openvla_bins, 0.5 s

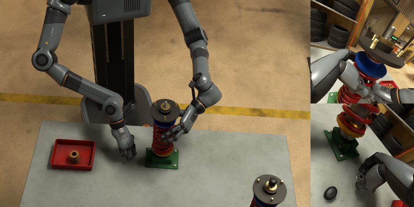R -117 204 2046, -4 64 77, 46 69 -55, 31, tips 16 23 124, 26 70 125, 6 70 124, -13 40 66. L 37 88 1876, -90 29 34, 0 -76 65, 96, tips 17 13 122, 29 -107 123, 6 -107 125, -13 -40 67. Base. Camera 1725, 3 -64 -77

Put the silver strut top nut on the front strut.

128 130 130 128 128 128 33 128 134 128 127 122 128 128 122 128 128 128 128 128 128 128 128 128 128 255 128 128 128 128 128 128 128 128 128 128 128 128 128 128 128
